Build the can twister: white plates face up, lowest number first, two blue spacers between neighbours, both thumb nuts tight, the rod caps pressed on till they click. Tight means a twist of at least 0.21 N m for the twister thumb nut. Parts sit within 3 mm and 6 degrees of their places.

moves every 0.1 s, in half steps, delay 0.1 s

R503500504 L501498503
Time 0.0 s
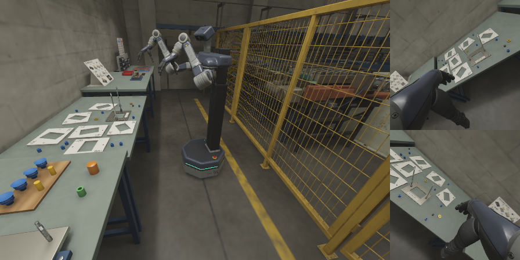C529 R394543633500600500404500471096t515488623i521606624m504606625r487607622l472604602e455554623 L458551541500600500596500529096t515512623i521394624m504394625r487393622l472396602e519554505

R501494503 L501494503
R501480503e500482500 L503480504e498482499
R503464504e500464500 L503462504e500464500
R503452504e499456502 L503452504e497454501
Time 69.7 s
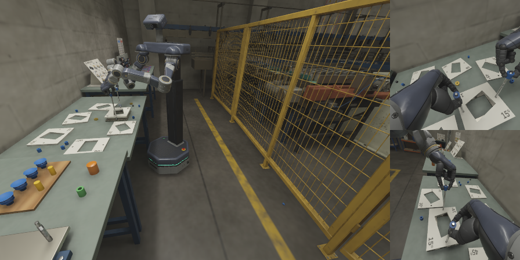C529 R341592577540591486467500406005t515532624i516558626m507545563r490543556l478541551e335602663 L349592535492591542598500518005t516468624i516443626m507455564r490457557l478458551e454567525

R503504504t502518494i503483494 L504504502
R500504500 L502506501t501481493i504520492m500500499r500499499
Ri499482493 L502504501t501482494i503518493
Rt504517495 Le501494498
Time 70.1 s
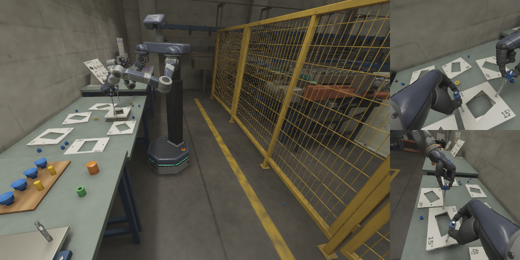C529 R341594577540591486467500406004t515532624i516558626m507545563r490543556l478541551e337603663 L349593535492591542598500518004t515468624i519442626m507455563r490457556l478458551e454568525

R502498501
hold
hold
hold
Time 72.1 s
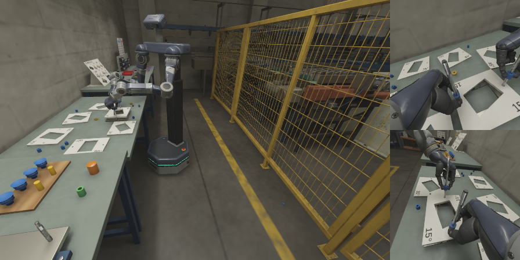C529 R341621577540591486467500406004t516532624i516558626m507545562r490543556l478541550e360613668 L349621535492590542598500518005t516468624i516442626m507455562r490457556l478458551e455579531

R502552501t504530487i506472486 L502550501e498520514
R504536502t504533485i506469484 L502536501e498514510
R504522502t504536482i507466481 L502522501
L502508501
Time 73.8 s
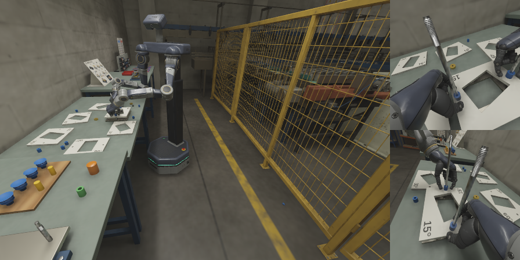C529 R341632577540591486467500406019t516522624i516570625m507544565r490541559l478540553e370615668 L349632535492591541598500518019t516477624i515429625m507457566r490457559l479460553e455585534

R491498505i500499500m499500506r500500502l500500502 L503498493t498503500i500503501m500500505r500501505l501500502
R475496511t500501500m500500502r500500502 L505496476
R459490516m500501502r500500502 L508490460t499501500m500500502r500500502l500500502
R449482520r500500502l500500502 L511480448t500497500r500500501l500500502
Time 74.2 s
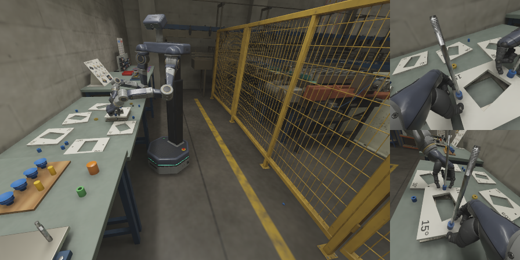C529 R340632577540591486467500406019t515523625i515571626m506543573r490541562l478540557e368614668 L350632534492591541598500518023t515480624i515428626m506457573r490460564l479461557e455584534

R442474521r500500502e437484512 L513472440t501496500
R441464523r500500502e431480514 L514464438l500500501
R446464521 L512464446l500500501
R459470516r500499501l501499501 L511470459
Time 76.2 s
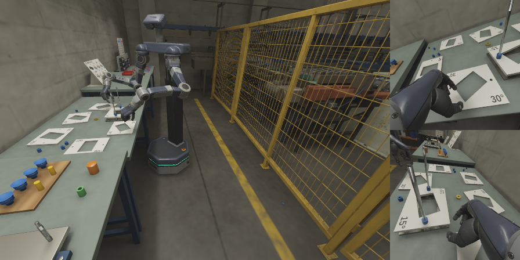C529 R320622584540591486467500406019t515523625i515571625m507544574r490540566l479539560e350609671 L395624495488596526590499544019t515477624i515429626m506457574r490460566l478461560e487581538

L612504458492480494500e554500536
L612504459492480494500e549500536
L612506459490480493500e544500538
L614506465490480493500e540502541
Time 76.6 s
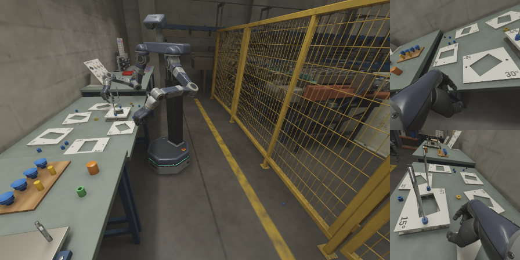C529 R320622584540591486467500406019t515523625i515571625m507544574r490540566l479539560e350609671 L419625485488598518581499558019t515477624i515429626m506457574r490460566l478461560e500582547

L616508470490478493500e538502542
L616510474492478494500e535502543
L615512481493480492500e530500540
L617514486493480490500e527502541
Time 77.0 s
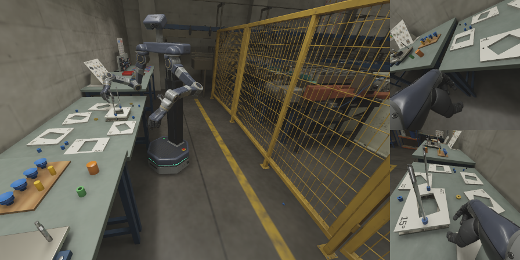C529 R320622584540591486467500406019t515523625i515571625m507544574r490540566l479539560e350609671 L445628477490599509571500571019t515477624i515429626m506457574r490460566l478461560e509582556

L617514491493480490500e525502540
L609514493493480492500e521502536
L597512495494482493500
L579510497494486493500
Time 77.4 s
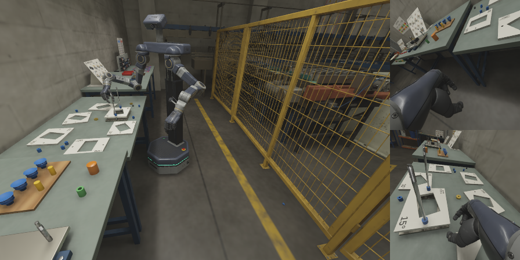C529 R320622584540591486467500406019t515523625i515571625m507544574r490540566l479539560e350609671 L471631474496600503559500581019t515477624i515429626m506457574r490460566l478461560e514583566

L559508497496490494500
L536504499497494496500
hold
L502498501
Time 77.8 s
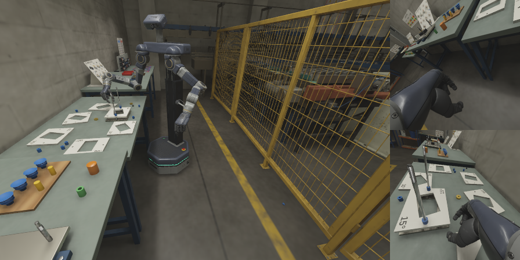C529 R320622584540591486467500406019t515523625i515571625m507544574r490540566l479539560e350609671 L485633473499600500552500585019t515477624i515429626m506457574r490460566l478461560e516583570

L499498502
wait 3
L498498504
L496498503
hold
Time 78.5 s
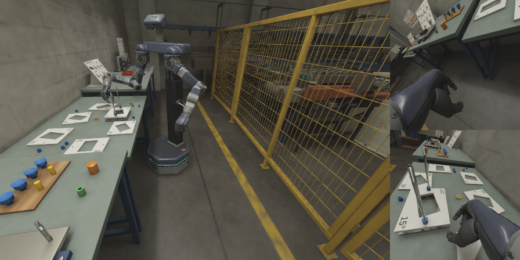C529 R320622584540591486467500406019t515523625i515571625m507544574r490540566l479539560e350609671 L485633473500600500552500585019t515477624i515429626m506457574r490460566l478461560e516583570

hold
hold
L528498487500468500500
L555498473501438498500e503496499
L565498475500428500500e503496499
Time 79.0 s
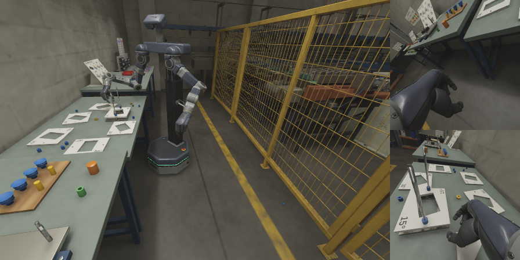C529 R320622584540591486467500406019t515523625i515571625m507544574r490540566l479539560e350609671 L485633473500600500550500587019t515477624i515429626m506457574r490460566l478461560e516584570

L566498482500428500500
L570498493500428500500
L571498500498428499500
L568498510499428497500
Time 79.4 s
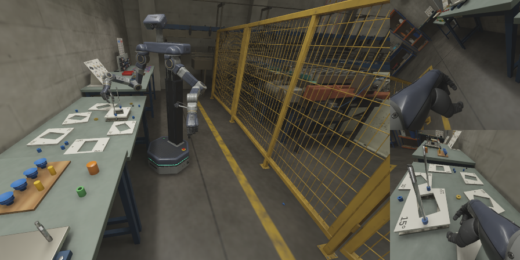C529 R320622584540591486467500406019t515523625i515571625m507544574r490540566l479539560e350609671 L501633467499600501491499600019t515477624i515429626m506457574r490460566l478461560e515584570

L560498517501436498500e493506497
L538498513500458500500e499500497
L516498508501482498500
L505498504501496498500
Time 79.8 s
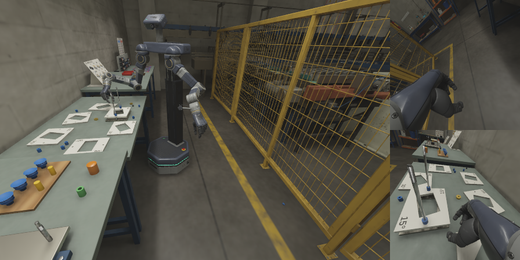C529 R320622584540591486467500406019t515523625i515571625m507544574r490540566l479539560e350609671 L514633469499600500449500586019t515477624i515429626m506457574r490460566l478461560e514586570

hold
hold
L499498502
L505498504500494500500
L525498518500470500500
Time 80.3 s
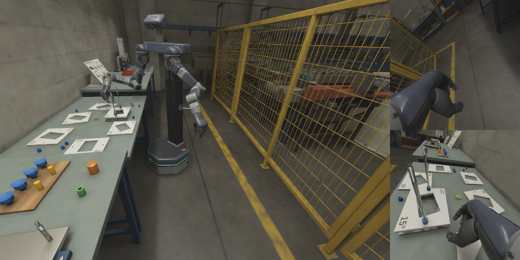C529 R320622584540591486467500406019t515523625i515571625m507544574r490540566l479539560e350609671 L514633469500600500447500585019t515477624i515429626m506457574r490460566l478461560e514586570

L547498533498442499500
L553498547498430499500
L548498553500428500500e492508498
L541498559500426500500e494504495
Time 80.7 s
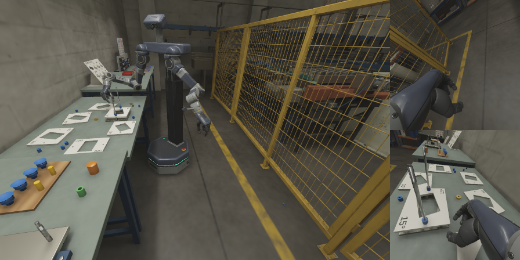C529 R320622584540591486467500406019t515523625i515571625m507544574r490540566l479539560e350609671 L523633475500600500420500561019t515477624i515429626m506457574r490460566l478461560e512589571

L534498564501426498500e489508495
L522500570503428499500e486512496
L513498572502428501500e486512493
L502498572500428500500e485512495
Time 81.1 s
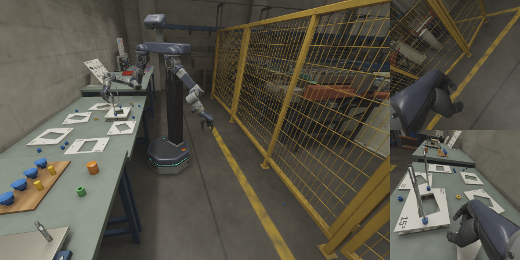C529 R320622584540591486467500406019t515523625i515571625m507544574r490540566l479539560e350609671 L530633487500600499401500516019t515477624i515429626m506457574r490460566l478461560e510591570

L496498566503434499500
L496498542503458499500
L496500518502484501500
L498500508502496501500
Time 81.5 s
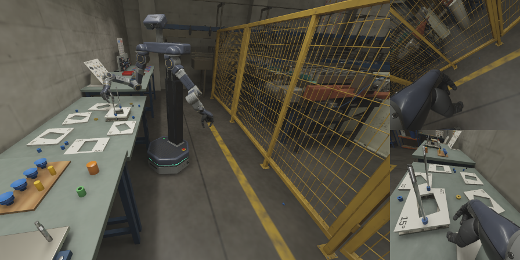C529 R320622584540591486467500406019t515523625i515571625m507544574r490540566l479539560e350609671 L530633502501600500406501465019t515477624i515429626m506457574r490460566l478461560e507593570

hold
hold
hold
R505480513502502501500 L481506509502510501500
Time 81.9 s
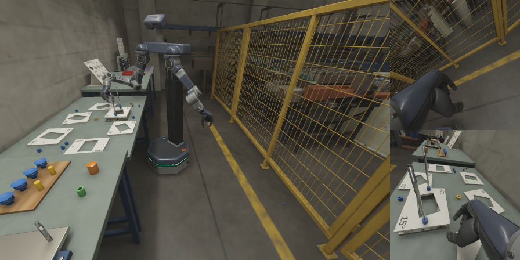C529 R320622584540591486467500406019t515523625i515571625m507544574r490540566l479539560e350609671 L530633502500600500407501463019t515477624i515429626m506457574r490460566l478461560e506593570

R510456522503502504500 L459514516505522498500
R513432533501502507500 L441520523508532497500
R516414541503504508500 L427526530511540496500e487526538
R519396544504504511500 L413532535512548497500e484526543
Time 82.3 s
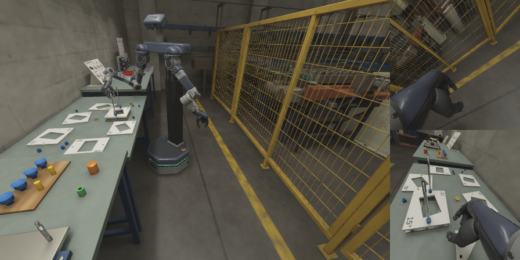C529 R322611589536592487465500406019t515523625i515571625m507544574r490540566l479539560e349608672 L520637506502600505402503481019t515477624i515429626m506457574r490460566l478461560e504597574

R521386545504504511500 L406534536512552497500e470532546
R519394540505504509500 L410532531512548497500e418558552
R515404534506502507500e420442511 L421528527512542497500e366574561
R515408529504502506500e414424519 L425526529511540496500e341562567
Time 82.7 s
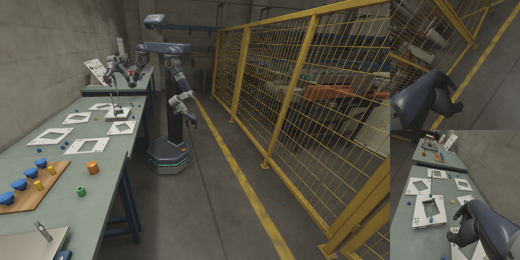C529 R326588598528595488462500408019t515523625i515571625m507544574r490540566l479539560e337602674 L501644513508599513402506519019t515477624i515429626m506457574r490460566l478461560e495606585

R515404529503502508500e415414511 L423528533511542496500e329540573
R514398531505504509500e420406496 L420528533511544496500e327514574
R515396529505504509500e424388507 L413532535513548495500e348490575
R515400525503502508500e436370532 L407536538514552493500e397478578
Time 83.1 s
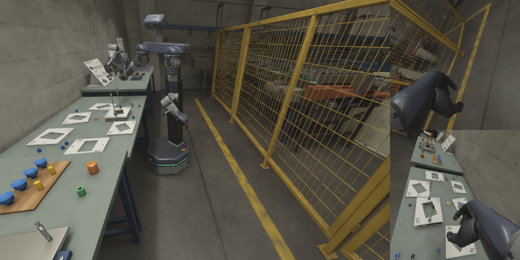C529 R329567604520597491459500409019t515523625i515571625m507544574r490540566l479539560e319583676 L484650520516597517414505550019t515477624i515429626m506457574r490460566l478461560e458615600

R512418521504502506500e459382540 L410536537513550495500e450478574
R512438517503502504500e478408532 L420532535511544496500e476480562
R509464509e492450518 L436526528510536498500e483484545
Re498484508 L453520520507526499500
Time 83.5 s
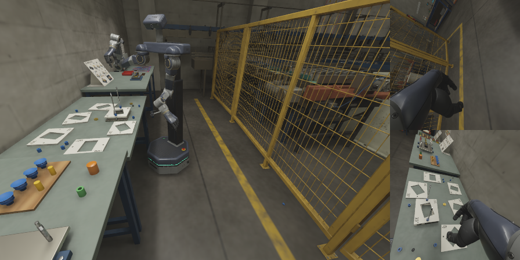C529 R331551609516599493458500409019t515523625i515571625m507544574r490540566l479539560e309558683 L465657528526595519437502578019t515477624i515429626m506457574r490460566l478461560e443610616

L473512510504514500500
hold
hold
R504498502
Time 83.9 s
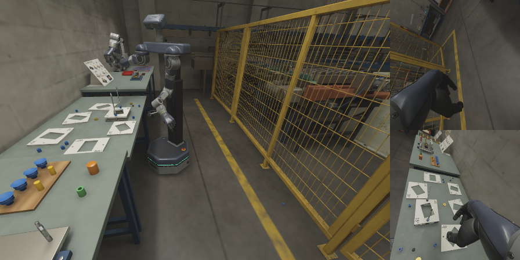C529 R330550609516598493458500409019t515523625i515571625m507544574r490540566l479539560e309556684 L460659530529594519445500584019t515477624i515429626m506457574r490460566l478461560e442609620

hold
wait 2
L503500499
hold
L503502499
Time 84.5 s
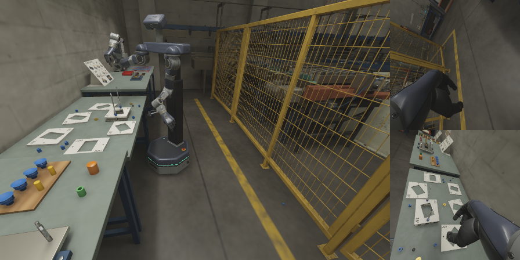C529 R330550609516598493458500409019t515523625i515571625m507544574r490540566l479539560e309556684 L460659529528594519445500583019t515477624i515429626m506457574r490460566l478461560e442609620

hold
hold
hold
B502502502
B506505506
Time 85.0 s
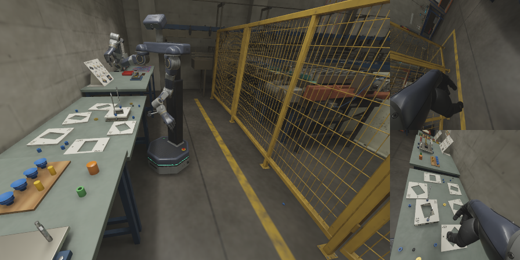C529 R331550609516598493458500409019t515523625i515571625m507544574r490540566l479539560e309556684 L460660529528594519445500583019t515477624i515429626m506457574r490460566l478461560e442609620

L503500499 B509508510
B512511513
B516515516
B519518519
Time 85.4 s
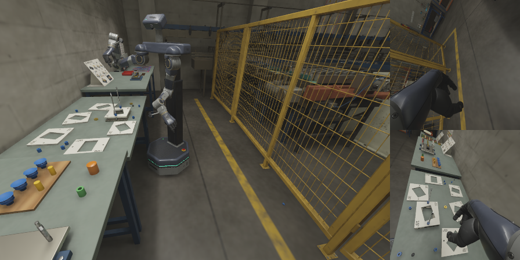C529 R332550601516598493460500408019t515523625i515571625m507544574r490540566l479539560e308556676 L463659525528594520442500582019t515477624i515429626m506457574r490460566l478461560e443609615

B522520522
B524522525
B527525528
B530528531
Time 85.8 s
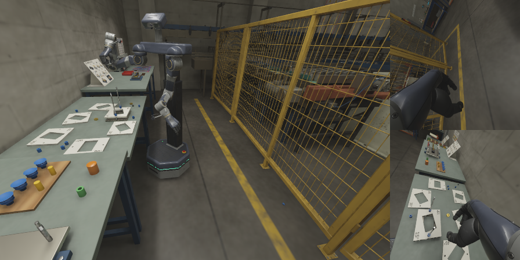C529 R335550585517598494466500406019t515523625i515571625m507544574r490540566l479539560e307556655 L471659516527594521438500578019t515477624i515429626m506457574r490460566l478461560e446609603

B533531534
B535533537
B537536540
B539538542
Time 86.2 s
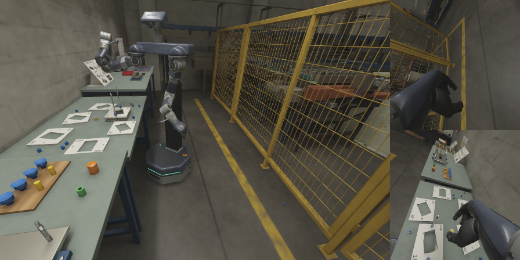C529 R344550552517598496477500403019t515523625i515571625m507544574r490540566l479539560e308556622 L487659500524594524429500571019t515477624i515429626m506457574r490460566l478461560e452609585

B541540544
B543542546
B545544548
B547545549
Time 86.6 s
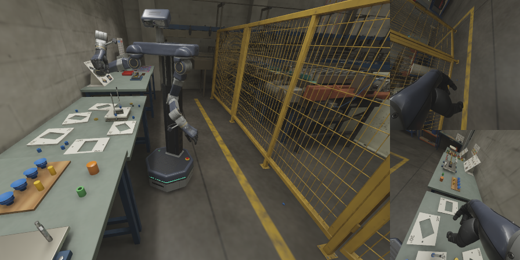C529 R357550521518598498488500401019t515523625i515571625m507544574r490540566l479539560e315556580 L505659486521594527422500562019t515477624i515429626m506457574r490460566l478461560e462609563

B548546551
B549548553
B550549554
B551550554
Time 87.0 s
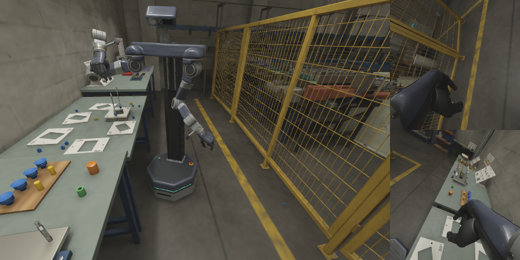C529 R384550477518598501506500400019t515523625i515571625m507544574r490540566l479539560e329556533 L536659468516594530412500547019t515477624i515429626m506457574r490460566l478461560e477609539

B552551555
B552552556
B552552557
B553552557
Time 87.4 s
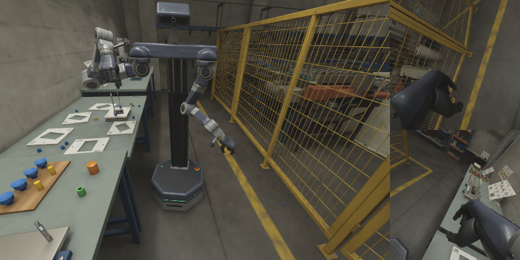C529 R417550439517598504523500403019t515523625i515571625m507544574r490540566l479539560e354556485 L568659457511594533405500532019t515477624i515429626m506457574r490460566l478461560e498609517

B553552556
B552551556
B552551556
B552551555
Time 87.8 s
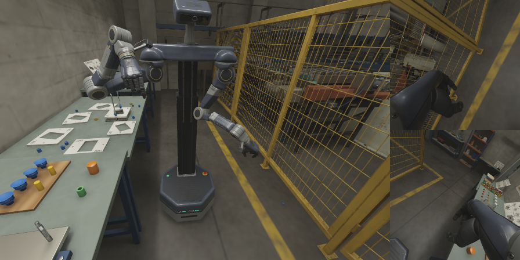C529 R457550407516598507539500408019t515523625i515571625m507544574r490540566l479539560e386556442 L603659450505594534401500515019t515477624i515429626m506457574r490460566l478461560e523609498

B551550554
B549548553
B548547552
B547546551
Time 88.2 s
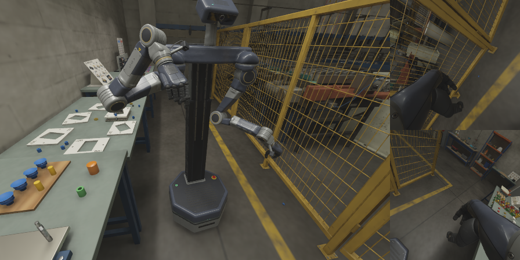C529 R500550383515598510554501416019t515523625i515571625m507544574r490540566l479539560e425556405 L636660450499594534400500498019t515477624i515429626m506457574r490460566l478461560e550609484

B546545549
B545543547
B543541545
B540539543
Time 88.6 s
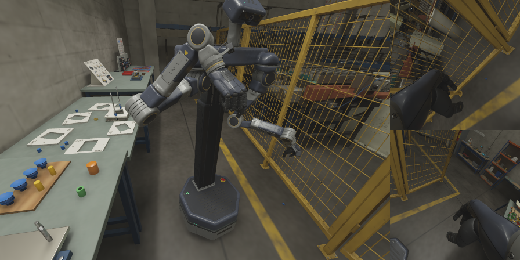C529 R542550368513598512566500425019t515523625i515571625m507544574r490540566l479539560e464556378 L666659455494594534402500482019t515477624i515429626m506457574r490460566l478461560e576609475

B538537540
B536534538
B534532536
B531530533
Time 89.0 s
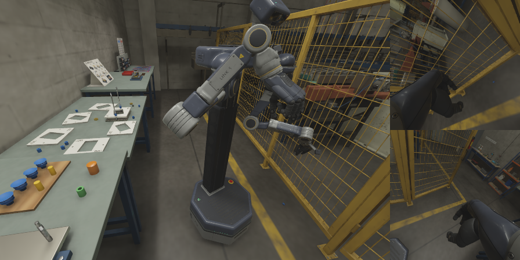C529 R579550361511598514575500434019t515523625i515571625m507544574r490540566l479539560e500556361 L691660463489594532405500470019t515477624i515429626m506457574r490460566l478461560e599609471

B529527530
B526524527
B523521524
B520518521
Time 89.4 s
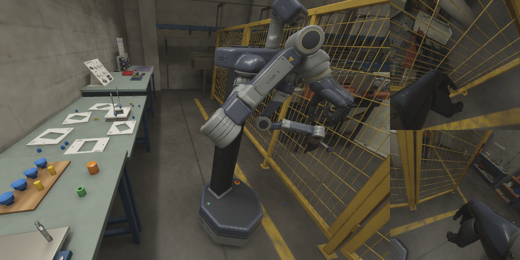C529 R606550358510598515581501442019t515523625i515571625m507544574r490540566l479539560e528556351 L708660471486594531408499461019t515477624i515429626m506457574r490460566l478461560e616609470

B517516518
B514513514
B511510511
B508507508
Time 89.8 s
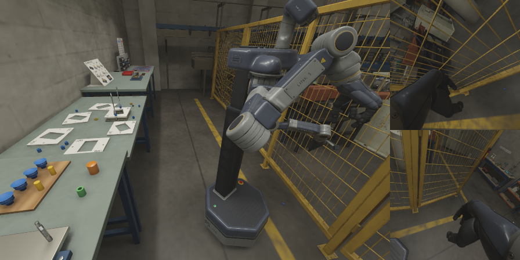C529 R623550358509598515584500446019t515523625i515571625m507544574r490540566l479539560e545556346 L718660476485594530410500456019t515477624i515429626m506457574r490460566l478461560e626609470

B504504504
hold
hold
hold
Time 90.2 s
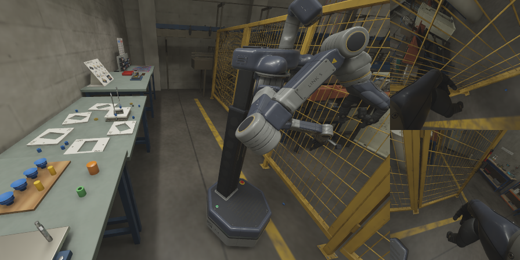C529 R627550358509598515585500448019t515523625i515571625m507544574r490540566l479539560e549556345 L721660478484594530411499455019t515477624i515429626m506457574r490460566l478461560e629609470

hold
hold
hold
hold
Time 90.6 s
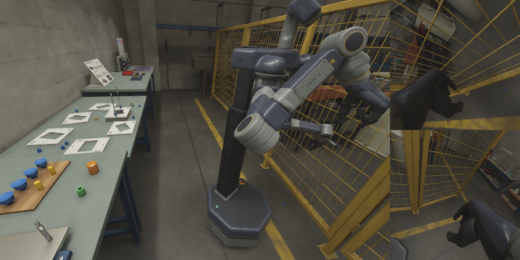C529 R627550358509598515585500448019t515523625i515571625m507544574r490540566l479539560e549556345 L721659477484594530411500455019t515477624i515429626m506457574r490460566l478461560e629609470

hold
L499500502
R501504503 L499504502
R501510503e500512500 L499512502e502512501
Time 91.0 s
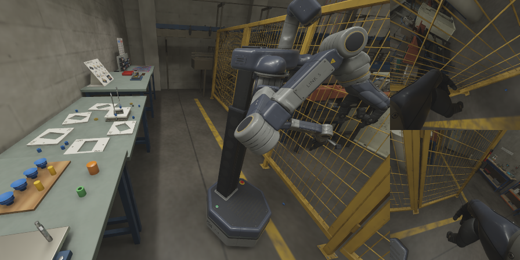C529 R627550358509598515585500448019t515523625i515571625m507544574r490540566l479539560e549556345 L721660477484594530411500455019t515477624i515429626m506457574r490460566l478461560e629609470

R499516502e501518498 L499518502e502522501
R499522502e501524498 L501524503e502528501
R500528504e500530500 L502528501e502532501
R500534504e500536500 L499536502e500536500
